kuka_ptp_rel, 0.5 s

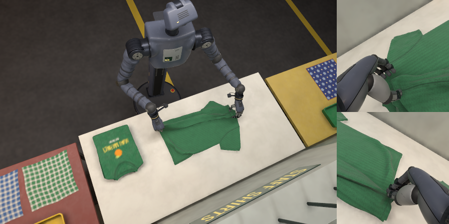R joints 2 22 -23 113 17 -66 27, 466 -130 78, -2 21 -98, 99 12 0, 0, tips 15 44 124, 22 51 126, 4 50 124, -12 46 122, -28 49 109. L joints -5 32 17 90 50 -54 -9, 488 451 61, 10 -19 -98, -99 -12 -8, 44, tips 15 -17 124, 21 -76 125, 4 -76 125, -13 -76 122, -27 -78 109. Torso joints 811. Base. Camera 865 -364 1584, -31 19 -93, 27 96 11

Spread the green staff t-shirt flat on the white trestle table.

R: PTP_REL {A1 -0.04, A2 0.04, A3 0.03, A4 0.05, A5 0.03, A6 0.00, A7 0.00}
L: PTP_REL {A1 -2.63, A2 1.65, A3 1.27, A4 11.82, A5 -9.04, A6 -8.41, A7 11.22}
